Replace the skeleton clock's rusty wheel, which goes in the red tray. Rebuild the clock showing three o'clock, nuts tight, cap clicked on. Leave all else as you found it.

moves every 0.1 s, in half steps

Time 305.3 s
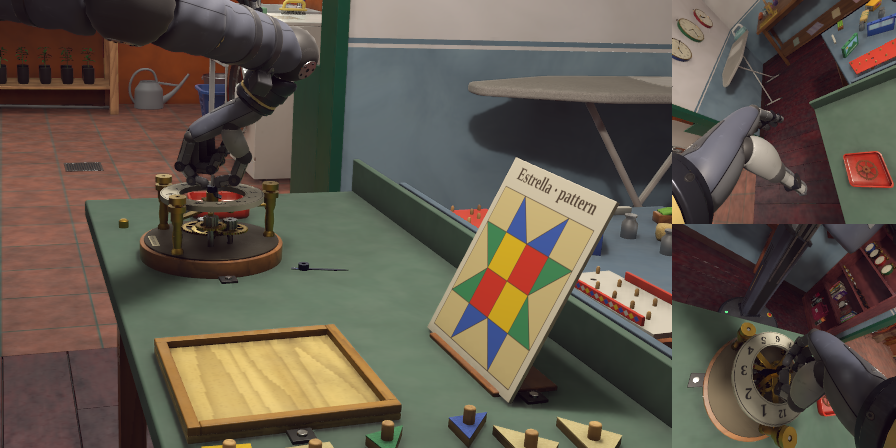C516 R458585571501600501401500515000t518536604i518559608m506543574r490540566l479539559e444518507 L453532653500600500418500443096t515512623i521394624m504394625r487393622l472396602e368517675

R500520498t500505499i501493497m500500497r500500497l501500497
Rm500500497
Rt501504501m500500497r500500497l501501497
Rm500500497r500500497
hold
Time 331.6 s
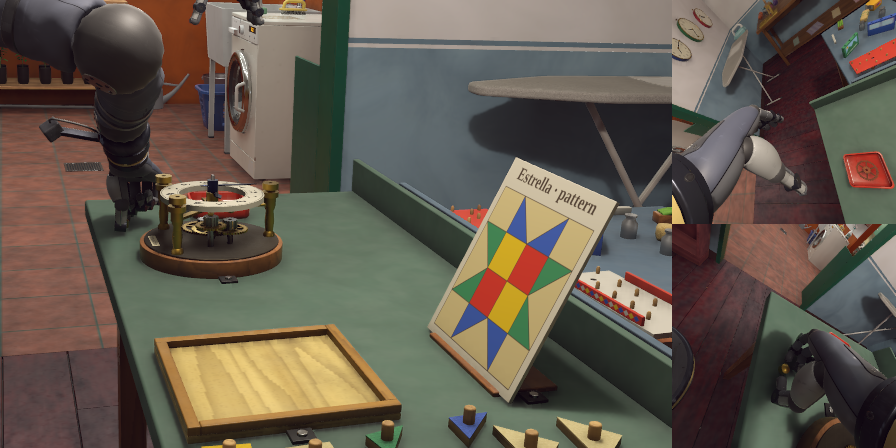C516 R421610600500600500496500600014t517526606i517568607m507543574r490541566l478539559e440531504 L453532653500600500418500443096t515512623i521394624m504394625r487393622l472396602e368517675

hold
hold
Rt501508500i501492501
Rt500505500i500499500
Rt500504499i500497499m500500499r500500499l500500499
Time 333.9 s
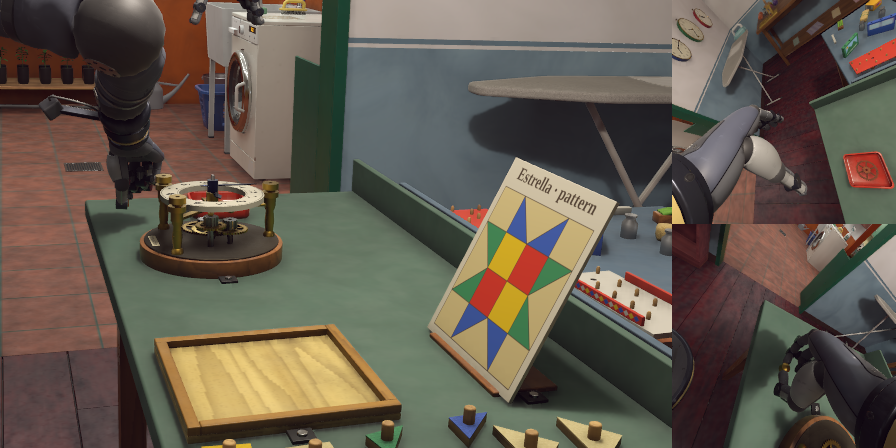C516 R422601599501600500496500600003t518535606i519560607m507545563r490543556l478542551e441525502 L453532653500600500418500443096t515512623i521394624m504394625r487393622l472396602e368517675

R530428475500502500500
R548422462502504500500
R561430451502506500500
R571442444502506500500
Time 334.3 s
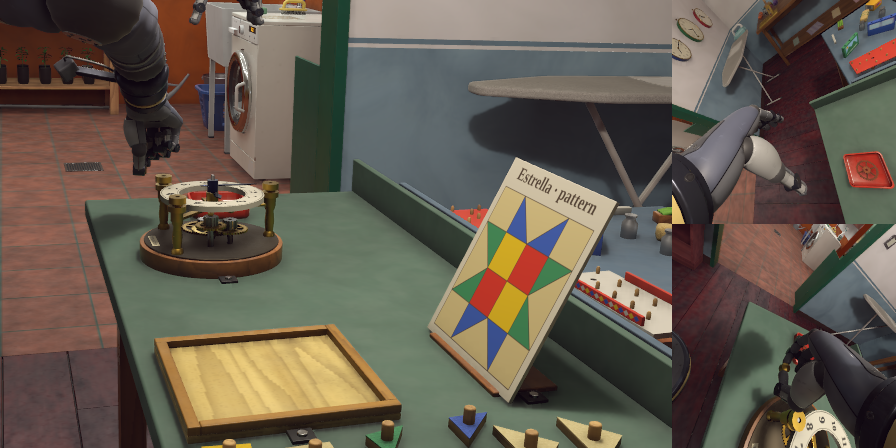C516 R431585592501600501499499600003t518535606i519560607m507545563r490543556l478542551e436516490 L453532653500600500418500443096t515512623i521394624m504394625r487393622l472396602e368517675

R578454441500506502500
R580464439500508502500
R580472439502508500500
R576486440502506500500
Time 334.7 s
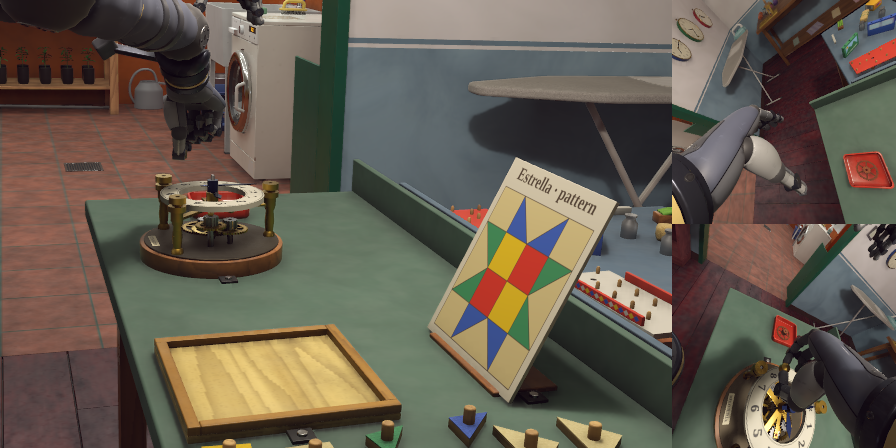C516 R449577578500600503504497600003t518535606i519560607m507545563r490543556l478542551e428513478 L453532653500600500418500443096t515512623i521394624m504394625r487393622l472396602e368517675

R569498446502506500500
R545512466
R519522486
hold
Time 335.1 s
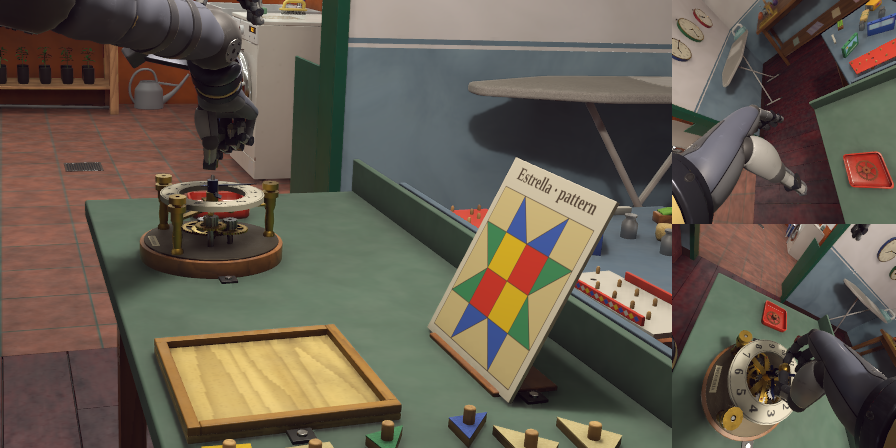C516 R459579570500600504507496600003t518535606i519560607m507545563r490543556l478542551e425513476 L453532653500600500418500443096t515512623i521394624m504394625r487393622l472396602e368517675

R500504500
hold
R498500500
hold
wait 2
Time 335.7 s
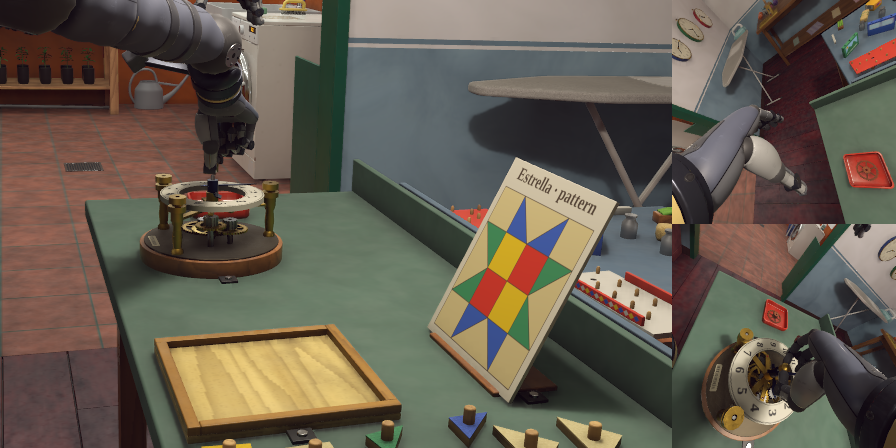C516 R459580570500600504507496600003t518535606i519560607m507545563r490543556l478542551e425513476 L453532653500600500418500443096t515512623i521394624m504394625r487393622l472396602e368517675

R500502500
R500504500
R498508500500500502500
R498508500
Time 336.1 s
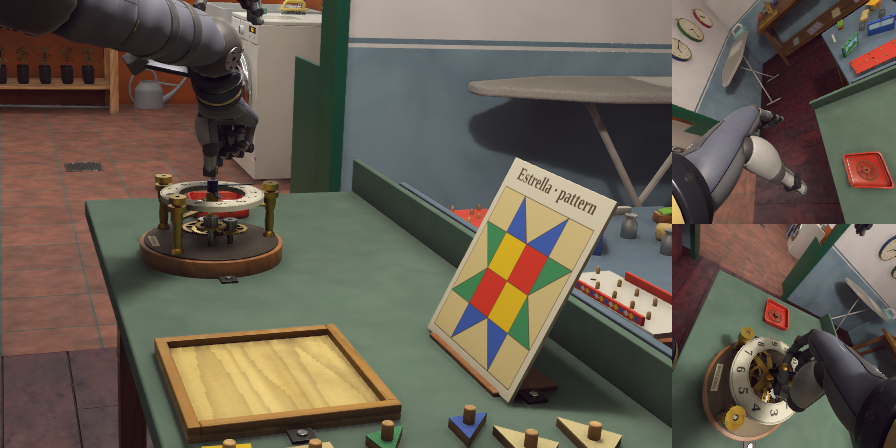C516 R458581570499600503507497600003t518535606i519560607m507545563r490543556l478542551e425513476 L453532653500600500418500443096t515512623i521394624m504394625r487393622l472396602e368517675

R500508500
R500508500
R500506500
hold
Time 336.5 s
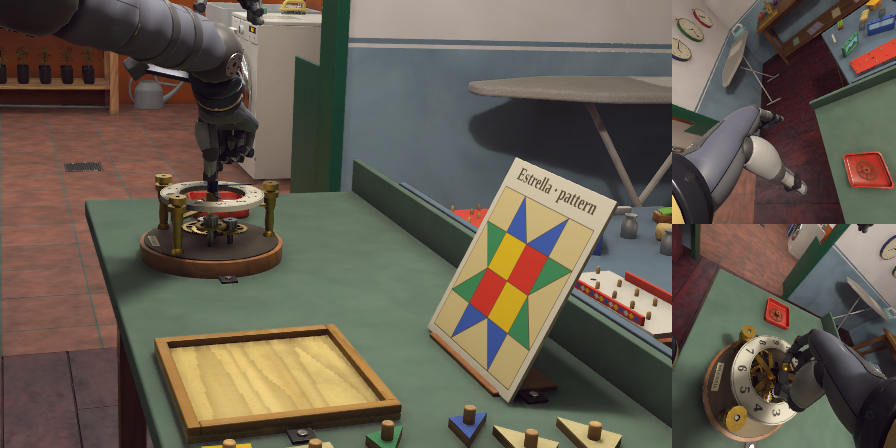C516 R459582570499600503507497600003t518535606i519560607m507545563r490543556l478542551e426514476 L453532653500600500418500443096t515512623i521394624m504394625r487393622l472396602e368517675

hold
R500502500t501504499i500495498
Rt500501499i500498499
Rt500499500i500501500
R500498500t500498500i500502500
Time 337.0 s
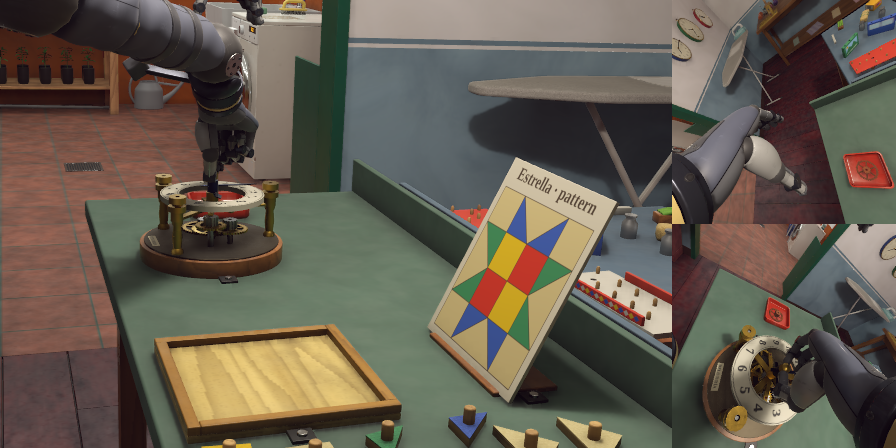C516 R459582570499600504507497600004t518534606i518561607m507545563r490543556l478542551e426514476 L453532653500600500418500443096t515512623i521394624m504394625r487393622l472396602e368517675

R500492500t500497501i500504500
R500484500t500496502
R498478502t500497500m500500501
R498480502m500499505r500499502l500499501
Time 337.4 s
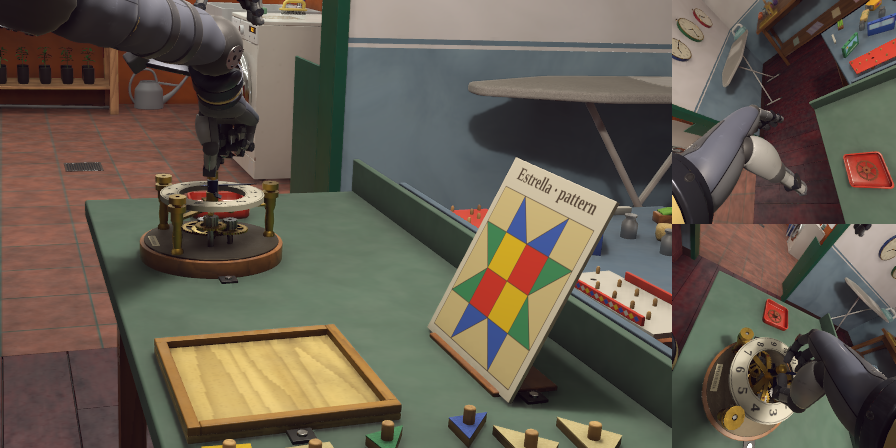C516 R459579570499600504507497600009t518530607i518565607m507545563r490543556l478542551e425513476 L453532653500600500418500443096t515512623i521394624m504394625r487393622l472396602e368517675

Rt500498499m500498507r500498506l501498505
R500496500m500498508r500498505l500499504
Ri499501500m500500506l501499506
Rr500498503
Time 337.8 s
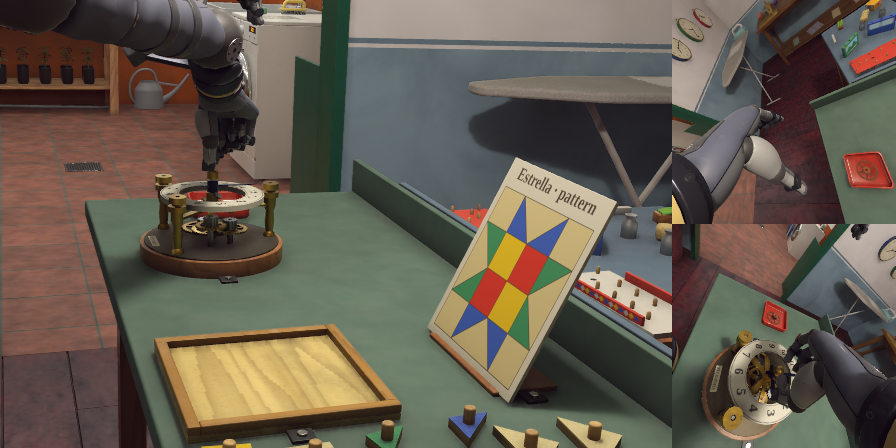C516 R459578570499600503507497600010t518528606i518565607m507543572r490541561l478540555e425513475 L453532653500600500418500443096t515512623i521394624m504394625r487393622l472396602e368517675

Rt500504501i500496501m499501503r500500505l501499504
hold
Rt500504500r500501503
Rt500503500i501495500
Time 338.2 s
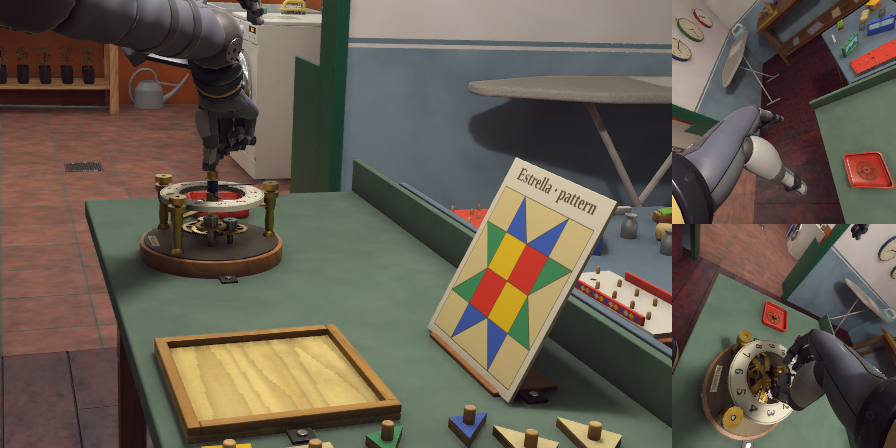C516 R459578570499600503507497600006t518532607i518562608m506544574r490540566l479539559e425513475 L453532653500600500418500443096t515512623i521394624m504394625r487393622l472396602e368517675

Ri501494500
Rt500502500
Rt500502500i500494500
Rt500503500i500494500
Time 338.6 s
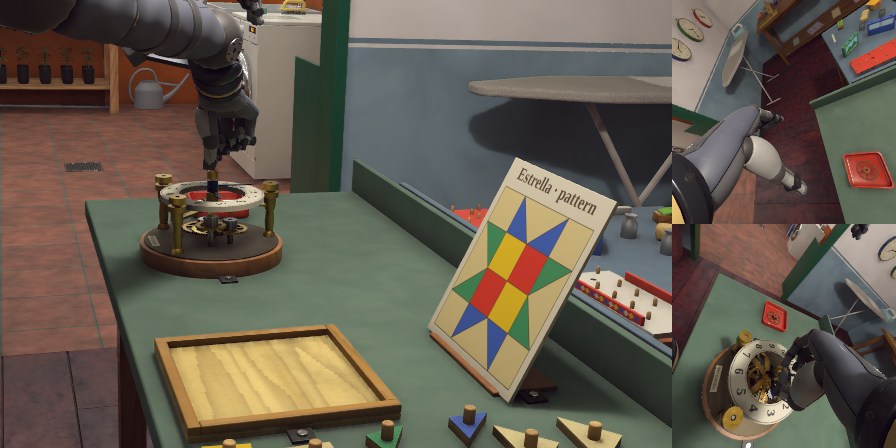C516 R459578570499600503507497600000t518535607i519556609m506544574r490540566l479539559e425513475 L453532653500600500418500443096t515512623i521394624m504394625r487393622l472396602e368517675

Rt500503500i500495499
Rt500503500
Rt500503500
R500504500t500504500
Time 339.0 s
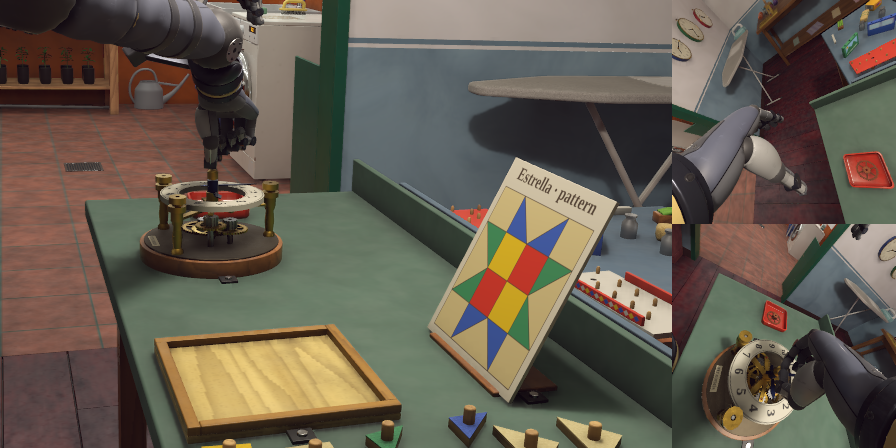C516 R459578570499600503507497600000t518538607i519552608m506544574r490540566l479539559e425513475 L453532653500600500418500443096t515512623i521394624m504394625r487393622l472396602e368517675

R500508500t500505500
R500510500t500501499i500498499
R500510500t500502498i501496498m500500497r500500498l500501498
R498514500t501506495i502492495r500500497l500500498
